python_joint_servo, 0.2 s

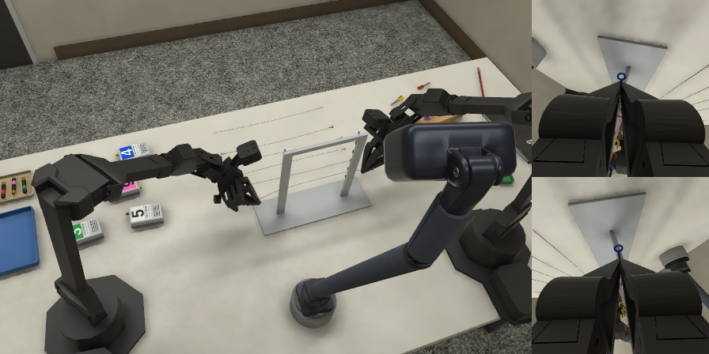R joints 24 5 123 51 65 -100, 289 -210 91, -31 63 -71, -95 -19 25, 0. L joints 49 10 118 61 41 -80, 254 74 79, -17 -67 -72, 97 1 -24, 0. Camera -338 228 1005, 57 -16 -80, -22 -97 4
right.servo_j([0.421, 0.087, 2.151, 0.886, 1.140, -1.743])
right.gripper.move(0.000)
left.servo_j([0.848, 0.177, 2.067, 1.061, 0.718, -1.389])
left.gripper.move(0.000)

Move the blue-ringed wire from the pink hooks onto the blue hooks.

pass
